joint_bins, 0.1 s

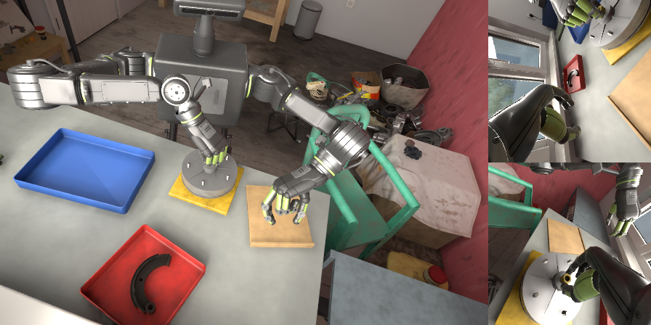R joints 111 27 -85 124 -91 64 -134, 332 45 116, -1 1 -100, 53 84 0, 8, tips 15 30 124, 15 62 126, 6 43 74, -10 40 66, -21 39 60. L joints 83 51 -48 93 98 -80 -59, 540 214 173, 54 -1 -84, 1 100 0, 42, tips 15 -18 125, 24 -75 125, 7 -76 125, -10 -40 66, -22 -39 60. Torso joints 230. Base. Camera 853 12 733, -64 16 -76, 4 99 16

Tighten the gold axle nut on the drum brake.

134 123 125 131 120 137 159 16 128 125 128 128 131 127 128 128 128 128 128 128 128 128 128 128 128 128 128 128 128 128 111 128 128 128 128 128 128 128 128 128 128 128 128 128 128 128 128 128 128 128
